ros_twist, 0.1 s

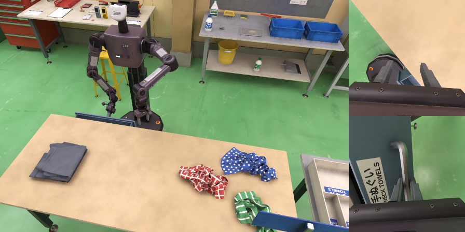R 307 -176 627, 87 0 -49, -49 -1 -87, 14. L 537 263 951, 0 -1 -100, 77 -64 1, 59. Base. Camera 1647 705 2217, -68 -13 -72, -20 98 1

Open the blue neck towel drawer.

right_twist: {linear: {x: -0.110, y: -0.001, z: 0.001}, angular: {x: 0.00, y: 0.00, z: 0.00}}
right_gripper: {position: 0.000}
left_twist: {linear: {x: 0.000, y: 0.000, z: 0.000}, angular: {x: 0.00, y: 0.00, z: 0.00}}
left_gripper: {position: 0.059}
cmd_vel: {linear: {x: 0.000, y: 0.000}, angular: {z: 0.00}}
